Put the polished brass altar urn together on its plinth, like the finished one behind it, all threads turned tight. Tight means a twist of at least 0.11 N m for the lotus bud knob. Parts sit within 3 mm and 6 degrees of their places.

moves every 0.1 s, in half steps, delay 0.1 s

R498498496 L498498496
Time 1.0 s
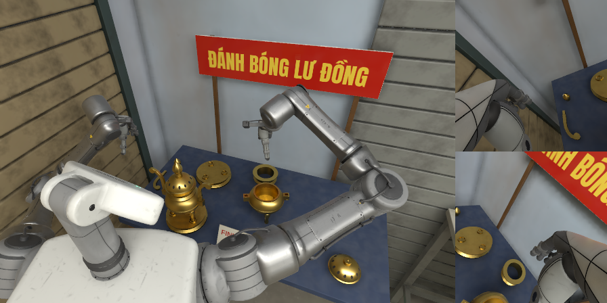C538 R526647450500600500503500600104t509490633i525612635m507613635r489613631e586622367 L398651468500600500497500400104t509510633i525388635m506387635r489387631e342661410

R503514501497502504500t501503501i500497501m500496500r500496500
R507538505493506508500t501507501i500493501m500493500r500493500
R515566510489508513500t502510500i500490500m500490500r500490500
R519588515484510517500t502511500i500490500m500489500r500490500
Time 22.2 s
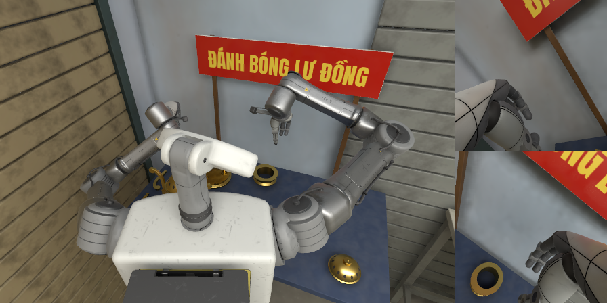C538 R541650469500600500536500593044t514520634i525581635m507582635r488582631e610617411 L440651511503587549496549413012t516469622i518429624m507453580r489457572e374670427

L506402533571528553500
L514394522575530565500
L524396508576530576500
L537406492577530586500
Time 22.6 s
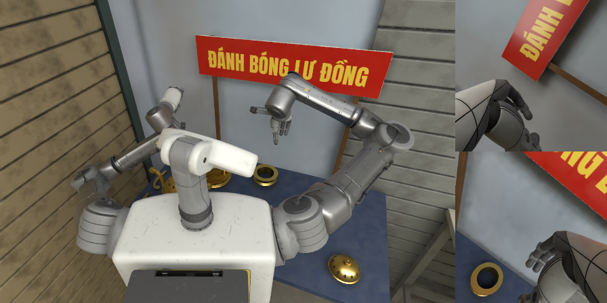C538 R541650469500600500536500593044t514520634i525581635m507582635r488582631e610617411 L442629519488550586454574451012t516469622i518429624m507453580r489457572e367662426

L549426477578530597500
L559454462578532606500
L566486454576532611500
L572516449575532617500
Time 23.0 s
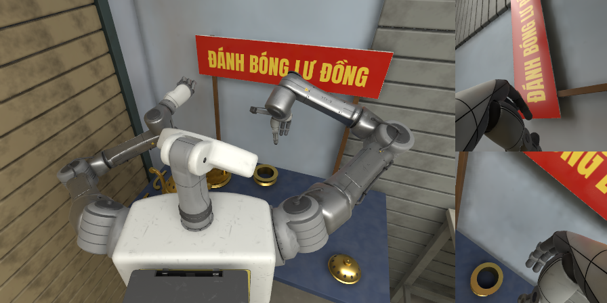C538 R541650469500600500536500593044t514520634i525581635m507582635r488582631e610617411 L453614514495488599406534499012t516470622i518429624m507453580r489457572e359653424

L577542444573534618500
L578560441571540619500
L571576442568542618500
L555588446565544615500e508456516
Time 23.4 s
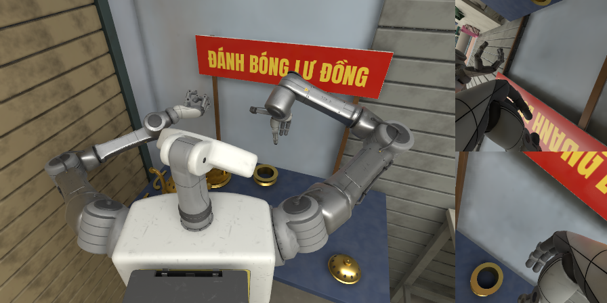C538 R541650469500600500536500593044t514520634i525581635m507582635r488582631e610617411 L472623502545455577417447518012t516470622i518429624m507453580r489457572e356643424

L530602455562546614500e514462518
L498612470555546613500e513462516
L468614483549544610500e513452516
Re497504504 L441608495540542607500e512454514
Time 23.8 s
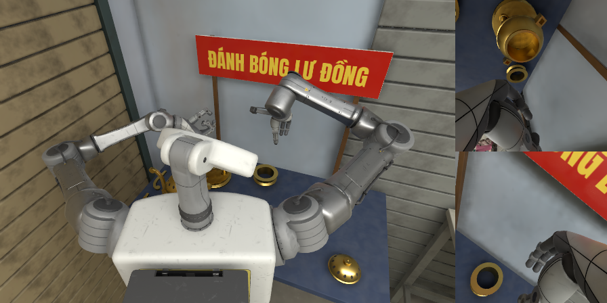C538 R541650469500600500536500593044t514520634i525581635m507582635r488582631e610617411 L478647492591488539488401498012t516470622i518429624m507453580r489457572e357634426

L414598504532538605500e514456513
L396580512523534601500e513456511
L381562515516528595500e515462512
L375542516509524590500e515460510
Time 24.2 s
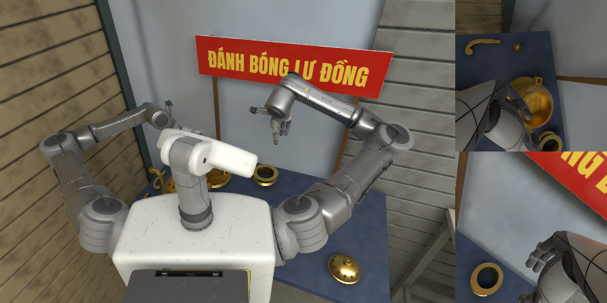C538 R541650469500600500536500593044t514520634i525581635m507582635r488582631e610617411 L458670493585549517552420471012t516470622i518429624m507453580r489457572e359626427

L374524514503520584500e515466510
L378506512500514577500e514470509
L385494508497510567500e513470507
L395486503493506560500e513474507
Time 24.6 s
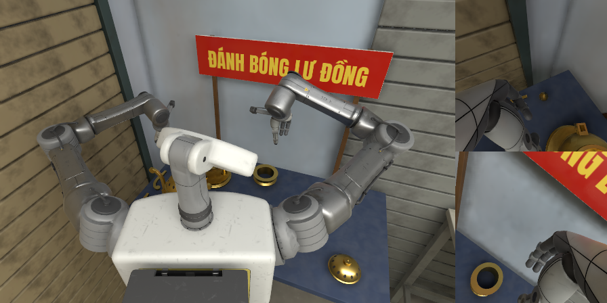C538 R541650469500600500536500593044t514520634i525581635m507582635r488582631e610617411 L430677495546588509583461461012t516470622i518429624m507453580r489457572e360619428

L410476500494502553500e514482509
L424474497492500545500e510486506
L436476495492500536500e510486506
L453478496494498528500e510488506
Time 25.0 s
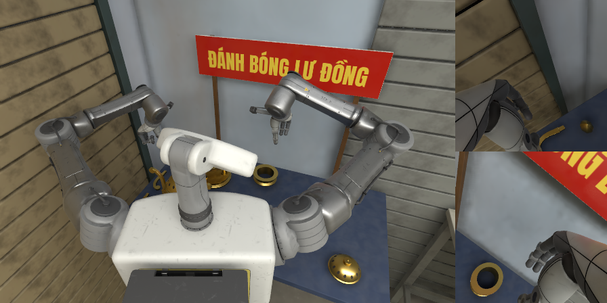C538 R541650469500600500536500593044t514520634i525581635m507582635r488582631e610617411 L410673495513599503591489460012t516470622i518429624m507453580r489457572e360615428

L466482495497498520500
L479488495498498513500
hold
hold
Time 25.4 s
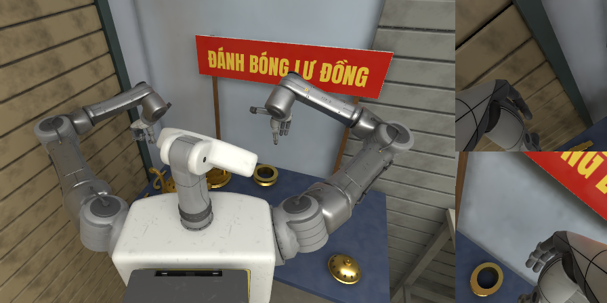C538 R541650469500600500536500593044t514520634i525581635m507582635r488582631e610617411 L403670495500600500592500461012t516470622i518429624m507453580r489457572e361613428

hold
hold
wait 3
L501522497e507498505
L501550497e509508509
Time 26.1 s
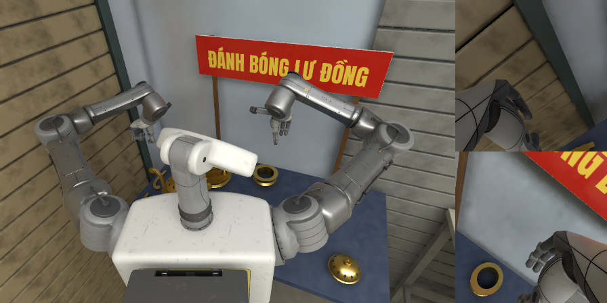C538 R541650469500600500536500593044t514520634i525581635m507582635r488582631e610617411 L403670495500600500592500461012t516470622i518429624m507453580r489457572e361613428

L500574500
L500590500
L499598498
L499600498500502500500
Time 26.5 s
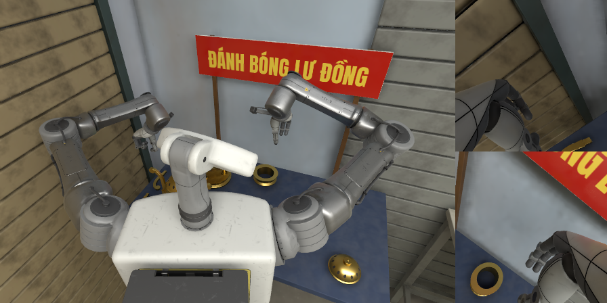C538 R541650469500600500536500593044t514520634i525581635m507582635r488582631e610617411 L403687495500600500592500462012t516470622i518429624m507453580r489457572e362621430

L501600497
L501598497500500500500
L501594497
L499588498
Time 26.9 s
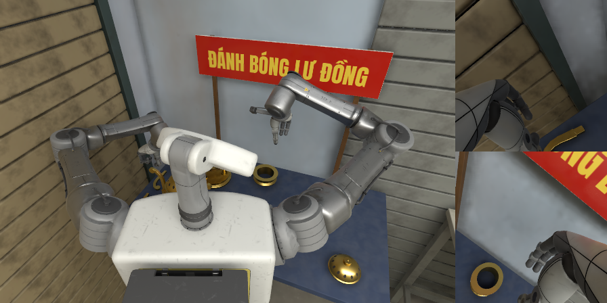C538 R541650469500600500536500593044t514520634i525581635m507582635r488582631e610617411 L403709495500600499592500461012t516470622i518429624m507453580r489457572e365632432

L499568498
L501546497
L501524497
hold
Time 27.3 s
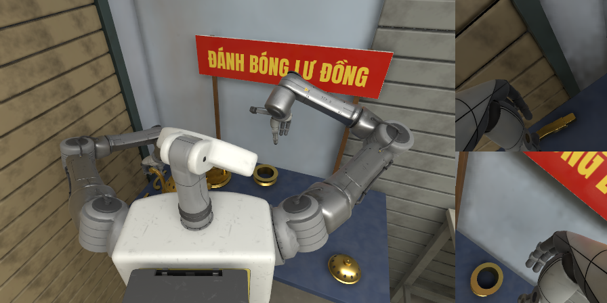C538 R541650469500600500536500593044t514520634i525581635m507582635r488582631e610617411 L403722495500600499592500461012t516470622i518429624m507453580r489457572e367638433

hold
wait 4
L499496498
hold
L499498498
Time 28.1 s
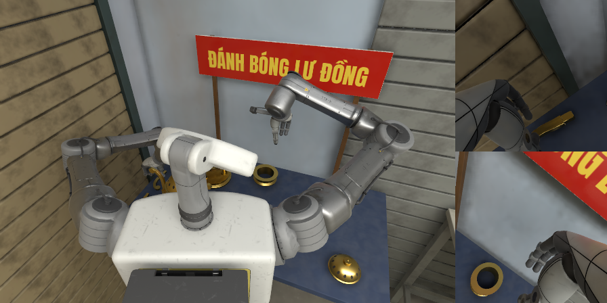C538 R541650469500600500536500593044t514520634i525581635m507582635r488582631e610617411 L403722495500600500592500461012t516470622i518429624m507453580r489457572e366638432

hold
L499502498
L499514498
L500530496
L500536496
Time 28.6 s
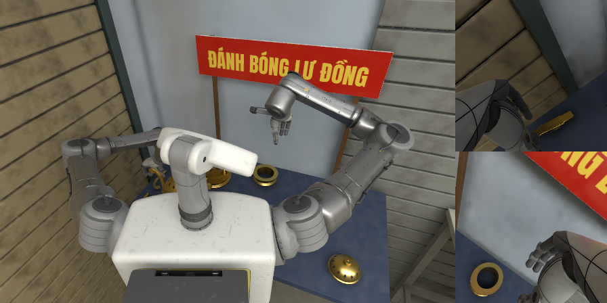C538 R541650469500600500536500593044t514520634i525581635m507582635r488582631e610617411 L403725495500600500592500461012t516470622i518429624m507453580r489457572e367640433

L501532497t501498500i500502500
L499518498t501495500i500505500
L499508498t501495500
Lt501495500i500504501
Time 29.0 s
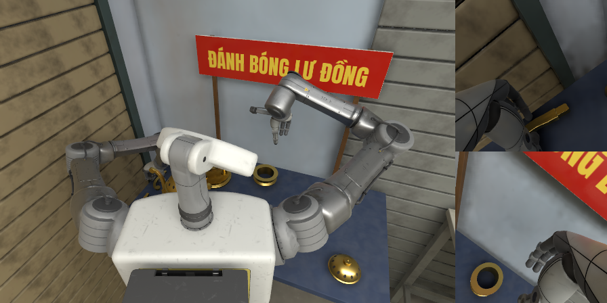C538 R541650469500600500536500593044t514520634i525581635m507582635r488582631e610617411 L403730495500600500592500461008t517467622i518431623m507453580r489457572e368642433

Lt501495500i500504501
Lt500499500i500504501
Lt500501500i501504501
Lt500499500i500501500
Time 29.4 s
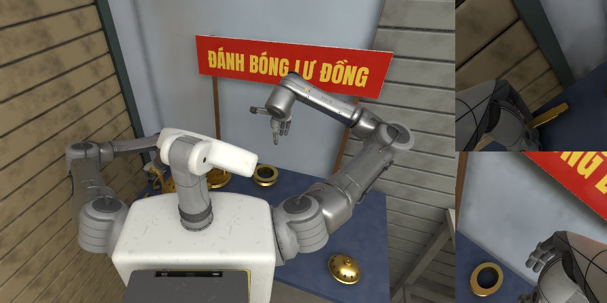C538 R541650469500600500536500593044t514520634i525581635m507582635r488582631e610617411 L403730495499600500592501461004t517464622i519435623m507453580r489457572e368642433

Lt501493498i501504498m500500499r500500499
Lt501489496i501508496m500500496r500500497
Lt501488496i502511496
L501496497t501489496m500500496r500500497
L500486496t501490497i502509497m500500497r500500497
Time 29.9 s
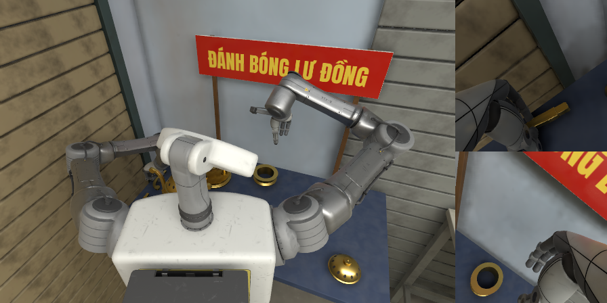C538 R541650469500600500536500593044t514520634i525581635m507582635r488582631e610617411 L403730495500600500592500461001t518461621i519435622m507453577r489456569e368642433

L499472498t500490497i501510496m500500497r500500497
L499460498t501490497m500500497r500500497
L501456497t501489496m500500497r500499497
L501462497t501489496m500500497r500499497
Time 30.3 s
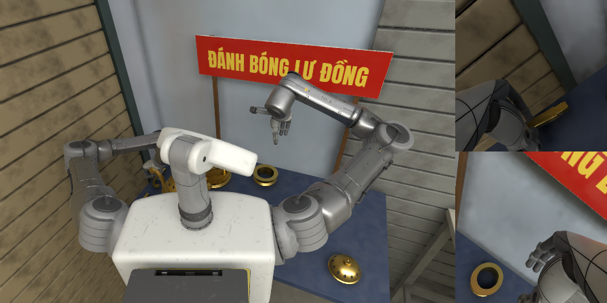C538 R541650469500600500536500593044t514520634i525581635m507582635r488582631e610617411 L403725495500600500592500461001t518461622i519436623m507453573r489456565e367638432

L499476498t501489496m500500497r500499497
Lt501489496m500499497r500499497
Lt501489496
Lt501489496r500499499
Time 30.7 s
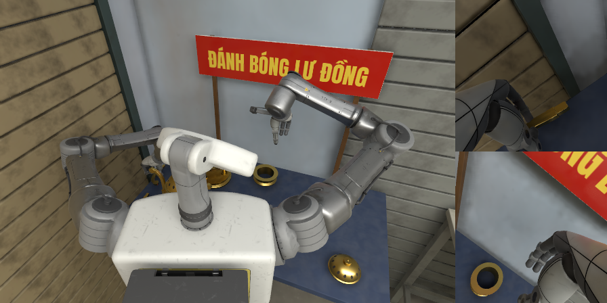C538 R541650469500600500536500593044t514520634i525581635m507582635r488582631e610617411 L403721495500600500592500461001t518461622i519436623m507453569r489455561e366637432

L502496499499498498500t501489496m500499499r500499499
L512486501497492495500t501489496
L523478501496486488500t501489496
L531468504492478481500t501489496
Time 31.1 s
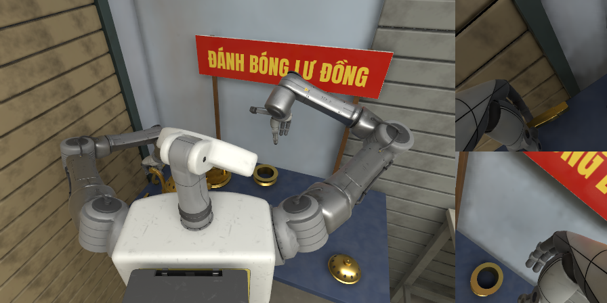C538 R541650469500600500536500593044t514520634i525581635m507582635r488582631e610617411 L405719495503600498593497465001t518461622i519436623m507452568r489454560e367637433

L537464506490472476500t501489496
L541462505489472474500t500489496
L539462506487472475500t500490496
L537462506487472475500t500490496
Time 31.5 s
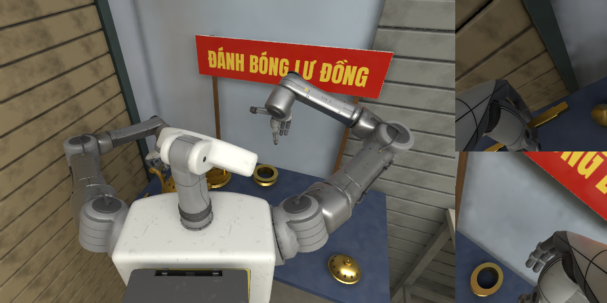C538 R541650469500600500536500593044t514520634i525581635m507582635r488582631e610617411 L414712497520598493596479484001t518461622i519436623m507451568r489454560e371637435

L536464504489472474500t500489496
L534464505489474474500t500489496
L531464504489474474500t500490496
L531466504486474473500t500490496
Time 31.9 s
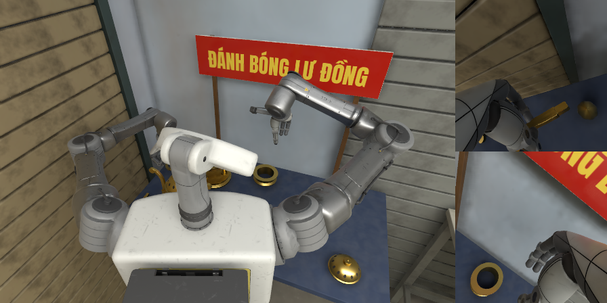C538 R541650469500600500536500593044t514520634i525581635m507582635r488582631e610617411 L422705498539592491592461506001t518461622i519436623m507451568r489454560e373637437

L530468502486474473500t500490496
L529470503488474472500t500490496
L529470503488474472500t500490496
L527470504485474472500t500490496
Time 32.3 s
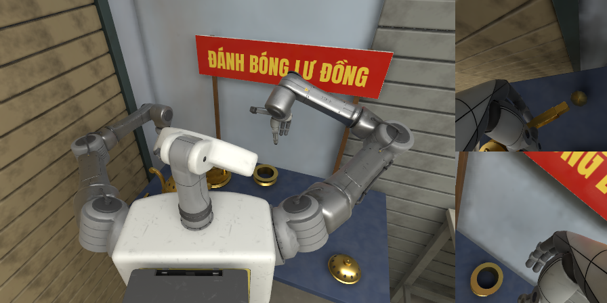C538 R541650469500600500536500593044t514520634i525581635m507582635r488582631e610617411 L429698499558581492580446527001t518461622i519436623m507451568r489454560e375640437

L526470502485476472500t500490496
L524472503486476473500t500490496
L524472503486476473500t500490496
L524474503485476472500t500490496
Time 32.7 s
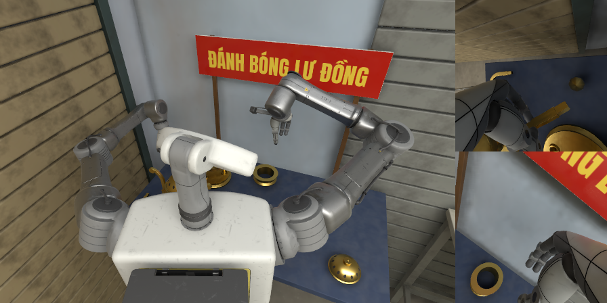C538 R541650469500600500536500593044t514520634i525581635m507582635r488582631e610617411 L436692501574568496561436547001t518461622i519436623m507451568r489454560e376643438

L522476502485476472500t500490496
L522476502485474472500t500490496
L520476503485474472500t500490496
L519478501485476472500t500490496
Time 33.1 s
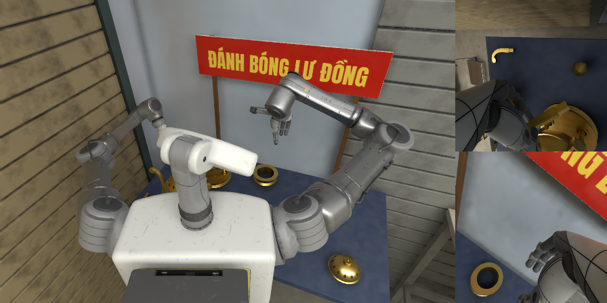C538 R541650469500600500536500593044t514520634i525581635m507582635r488582631e610617411 L441686502586551504537432564001t518461622i519436623m507451568r489454560e376648437

L519478501485478472500t500490496
L520480503483478473500t500490496
L520480503483476473500t500490496
L517480502483476473500t500490496
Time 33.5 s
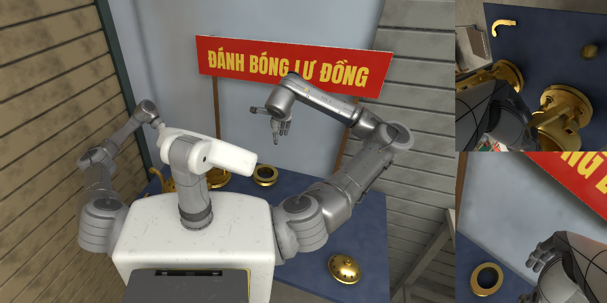C538 R541650469500600500536500593044t514520634i525581635m507582635r488582631e610617411 L446681504593535514512436576001t518461622i519436623m507451568r489454560e376654435

L517480502483476473500t500490496
L518482504483478473500t499490496
L518484504482478474500t499490496
L516484505482476474500t499490496
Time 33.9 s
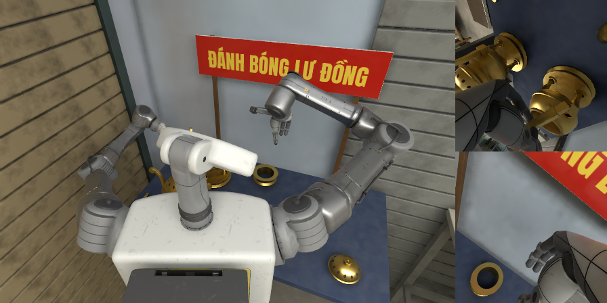C538 R541650469500600500536500593044t514520634i525581635m507582635r488582631e610617411 L450677506594519527487446583001t518461622i519436623m507451568r489454560e376662432

L514482506482476474500t499490496
L514484506482476474500t499490496
L516486505482476474500t499490496
L514486506482476474500t499490496
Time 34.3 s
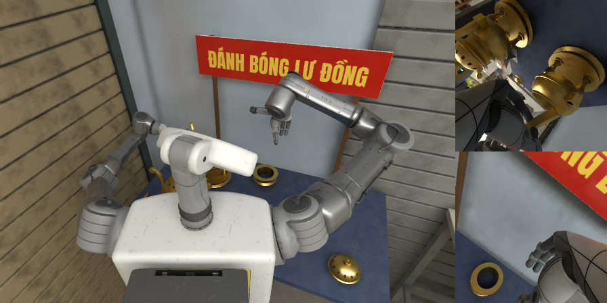C538 R541650469500600500536500593044t514520634i525581635m507582635r488582631e610617411 L453674508591507542463463586001t518461622i519436623m507451568r489454560e376670428

L514486506482478474500t499490496
L514488506480478474500t499490496
L515490508480476474500t499490496
L512488510481476476500t499490496
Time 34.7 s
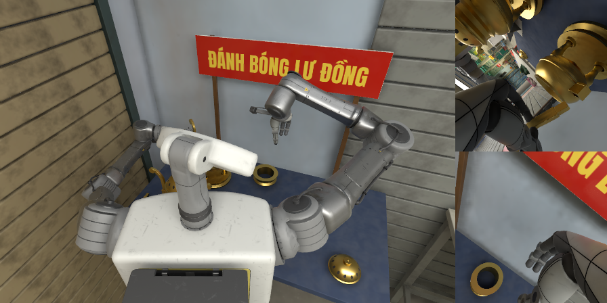C538 R541650469500600500536500593044t514520634i525581635m507582635r488582631e610617411 L456671511583498556444484582002t518461622i519436623m507451568r489454560e377679423

L514490509481476476500t499490496
L511496508482478478500t499490496e524544481
L510510506484482482500t499490496
L506526503490490489500t499490496
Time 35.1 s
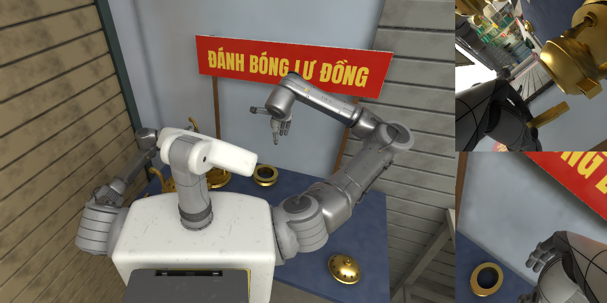C538 R541650469500600500536500593044t514520634i525581635m507582635r488582631e610617411 L458670514572495569431506572002t518461622i519436623m507451568r489454560e380688418

L503534501497496495500t499490496
L499524498t499490496
L501508497t499490496
Lt499490496
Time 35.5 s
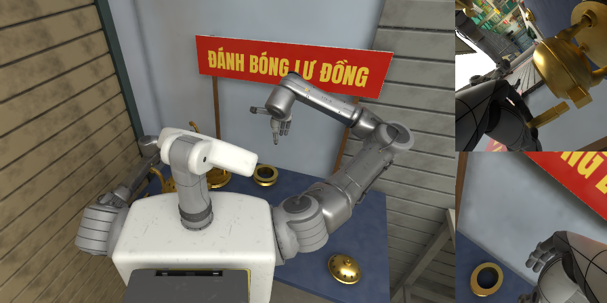C538 R541650470500600500536500593044t514520634i525581635m507582635r488582631e610617411 L458676515569494572429511569002t518461622i519436623m507451568r489454560e382691417

Lt499490496
Lt499490496
L500498496499500503500t499490496i502510495
L499502494t499490496
L500508496t499490496
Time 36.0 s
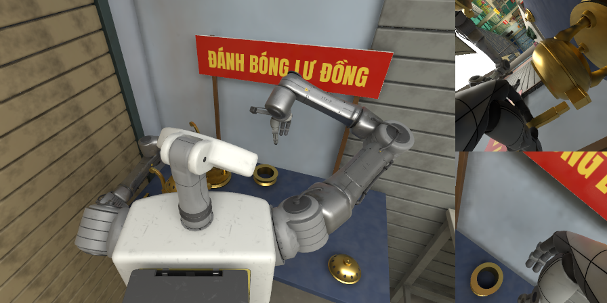C538 R541650469500600500536500593044t514520634i525581635m507582635r488582631e610617411 L459676515569495572429510569002t518461622i519436623m507451568r489454560e382691416

L500514496t499489497
L501516497t499489497
L499518498t499489497
L499518498t499489496
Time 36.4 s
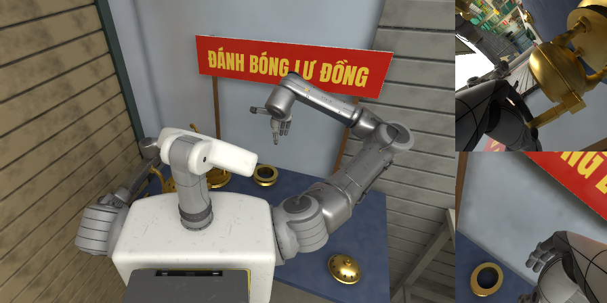C538 R541650469500600500536500593044t514520634i525581635m507582635r488582631e610617411 L459680515569496572429510569002t518461622i519436623m507451568r489454560e383692416

L498514496t499489496
L498508496t499489496
Lt499489496
Lt499489496
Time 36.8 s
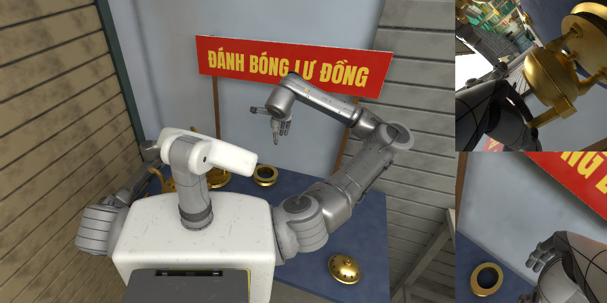C538 R541650469500600500536500593044t514520634i525581635m507582635r488582631e610617411 L459683514569496572429510569001t518461622i519436623m507451568r489454560e383693415

Lt499489496
Lt499492497i501507497
Lt499497499i500503499
Lt500501500i500499500
hold
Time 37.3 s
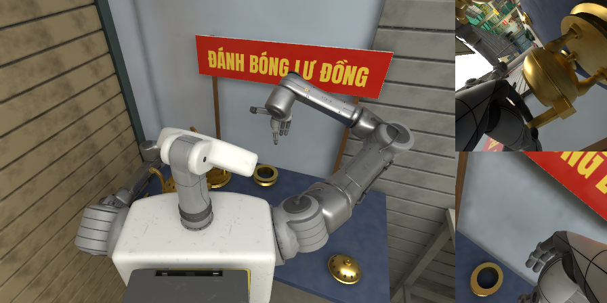C538 R541650469500600500536500593044t514520634i525581635m507582635r488582631e610617411 L459683514569496572429510569004t517463622i519434623m507451568r489454560e383693415

L501496497t500501500i500499500
hold
Lt500503500i500497500
Lt499508500i499493500m500501504r500501503
Lt498511499i499492500m500501506r500502506
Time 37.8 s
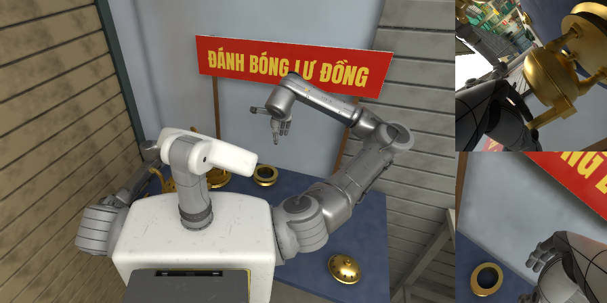C538 R541650469500600500536500593044t514520634i525581635m507582635r488582631e610617411 L459682514569496572429510569007t517465622i519432623m507451568r489454560e383693415

Lt499507500m500500506r500502508
Lm500500507r500502507
L499498498m500500506r500501505
Li500500501m500501505
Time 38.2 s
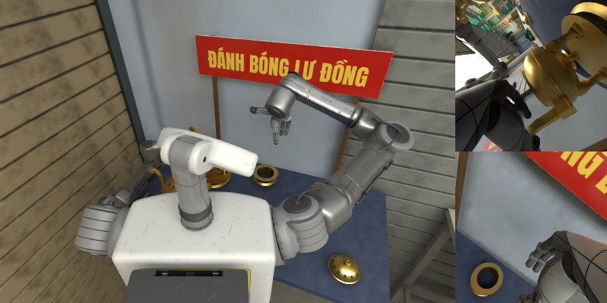C538 R541650469500600500536500593044t514520634i525581635m507582635r488582631e610617411 L459682514569496572429510569018t516473622i518426623m507452576r489457569e383693415

L497498499r500500502
L496498500
L496498500
hold
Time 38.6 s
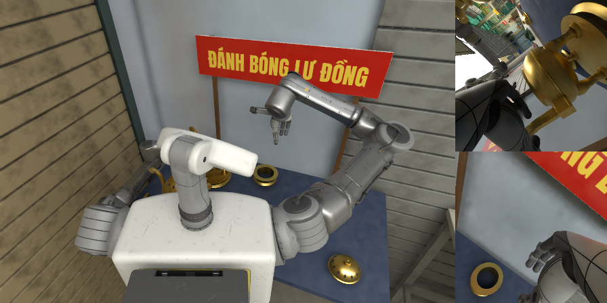C538 R541650469500600500536500593044t514520634i525581635m507582635r488582631e610617411 L458682515569496572429510569018t516473622i518425624m507453580r489457571e383693416

L499498498
L497496495
L484490482
L470480468
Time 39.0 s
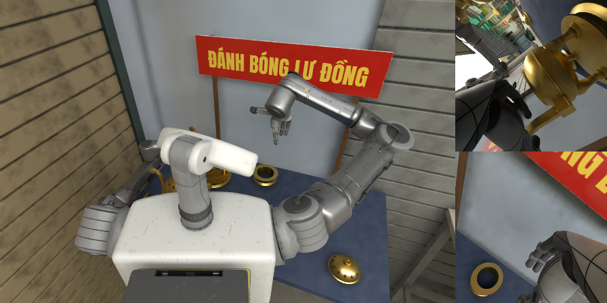C538 R541650470500600500536500593044t514520634i525581635m507582635r488582631e610617411 L457682514569496572429510569018t516473622i518425624m507453580r489457571e382693414

L469458467
L477438474500500500500
L484426483
L490422489
